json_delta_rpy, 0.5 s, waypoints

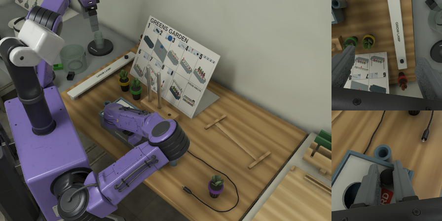R 404 -42 102, 60 -48 -64, -63 -78 -1, 23. L 352 470 359, 0 0 -100, 0 100 0, 94. Base. Camera 67 -749 1133, 31 61 -73, 89 -46 0

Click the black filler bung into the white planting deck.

{"right": {"position": {"x": 0.0, "y": 0.1, "z": 2.8}, "rotation": {"roll": 0.2, "pitch": 0.2, "yaw": 0.0}, "grip": 0.00}, "left": {"position": {"x": 0.0, "y": 0.1, "z": 4.7}}}
